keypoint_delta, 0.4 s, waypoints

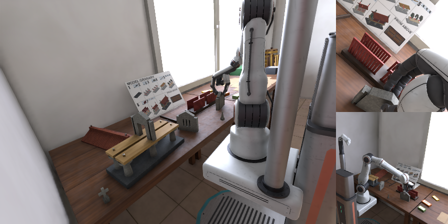R 320 342 1080, -3 100 2, -80 -3 60, 26, tips 21 43 177, 34 90 178, 9 90 178, -14 57 94, -30 55 85. Base. Camera 1255, -5 38 92, 99 13 0

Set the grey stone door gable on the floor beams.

R500510499481500516519501487t500508500i500492500m500492500r500500500l500500500 B500500500
